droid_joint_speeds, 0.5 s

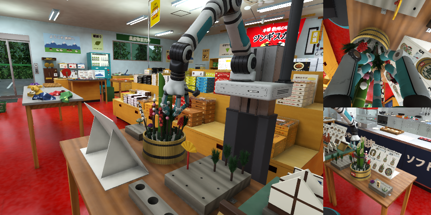R joints -5 33 100 -16 53 56, 585 -5 1005, -8 -23 -97, 76 -64 9, 36, tips 0 -23 146, 24 -8 146, 16 22 146, -16 21 146, -23 -7 146. Torso joints 761. Base. Camera 1084 580 1190, -58 -78 -22, -80 59 2

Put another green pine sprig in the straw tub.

[0.01, 0.03, 0.01, -0.01, -0.04, 0.01, 0.87, 0.000, -0.002, 0.001, 0.000, 0.000, 0.000, 0.000, 0.000, 0.000, 0.000, 0.000, 0.000, 0.000, 0.000, 0.000, 0.000, 0.000, 0.000, 0.000]
